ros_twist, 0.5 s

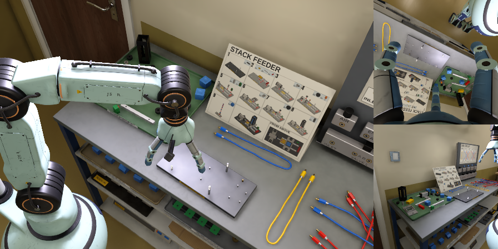R 250 -285 1258, 0 -1 -100, 8 100 -1, 142, tips 0 -82 147, 71 41 147, -71 41 147. Base. Camera -181 -621 2104, 49 35 -80, 57 -82 -1

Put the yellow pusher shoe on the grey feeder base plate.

twist: {linear: {x: 0.111, y: 0.228, z: -0.034}, angular: {x: 0.00, y: 0.00, z: -0.24}}
gripper: {position: 0.142}
thumb: {thumb_x: 0.000, thumb_y: 0.000, thumb_z: 0.000}
index: {index_x: 0.000, index_y: 0.000, index_z: 0.000}
middle: {middle_x: 0.000, middle_y: 0.000, middle_z: 0.000}
cmd_vel: {linear: {x: 0.000, y: 0.000}, angular: {z: 0.000}}
